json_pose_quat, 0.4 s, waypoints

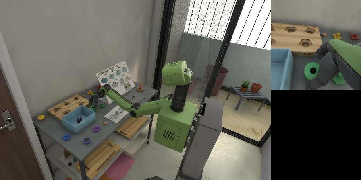R 740 -157 914, 11 35 -93, 86 -51 -8, 76, tips 15 1 125, 24 92 126, 6 92 125, -10 40 66. Base. Camera -29 709 1791, 35 -77 -53, -89 -45 7
{"arm": {"position": [0.740, -0.157, 0.914], "rotation": [0.126, -0.857, -0.481, -0.137], "gripper": 0.076, "thumb": [0.015, 0.001, 0.125], "index": [0.024, 0.092, 0.126], "middle": [0.006, 0.092, 0.125], "ring": [-0.010, 0.040, 0.066]}, "base": [0.000, 0.000, 0.000]}

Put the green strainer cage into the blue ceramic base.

{"arm": {"position": [0.740, -0.157, 0.883], "gripper": 0.065, "thumb": [0.015, 0.007, 0.125], "index": [0.024, 0.086, 0.126], "middle": [0.006, 0.086, 0.125], "ring": [-0.010, 0.040, 0.065]}, "base": [0.000, 0.000, -0.001]}
